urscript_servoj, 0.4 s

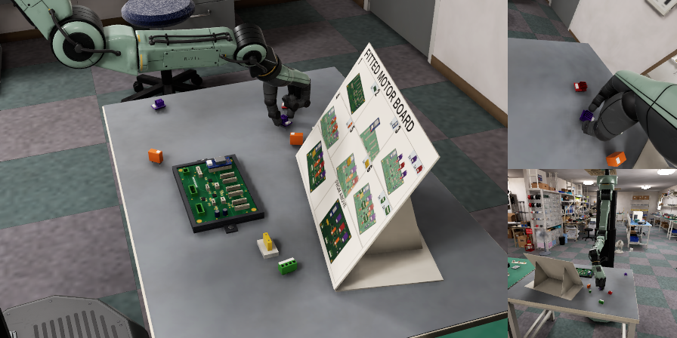R joints 6 20 65 21 -53 -36, 696 10 28, 1 0 -100, 93 38 1, 11, tips 19 35 149, 21 78 151, 8 52 90, -14 48 80. Torso joints 778. Base. Camera 160 -1238 819, 28 77 -57, 93 -36 -4
servoj([0.1080, 0.3486, 1.1365, 0.3693, -0.9280, -0.6333])
rq_move(230)
set_thumb([0.019, 0.035, 0.149])
set_index([0.021, 0.078, 0.151])
set_middle([0.008, 0.052, 0.090])
set_ring([-0.014, 0.048, 0.080])
set_torso([0.778])
set_base([0.000, 0.000, 0.0000])

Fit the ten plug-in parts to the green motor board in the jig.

servoj([0.1081, 0.3523, 1.1238, 0.3721, -0.9187, -0.6374])
rq_move(247)
set_thumb([0.019, 0.040, 0.149])
set_index([0.022, 0.071, 0.151])
set_middle([0.007, 0.053, 0.089])
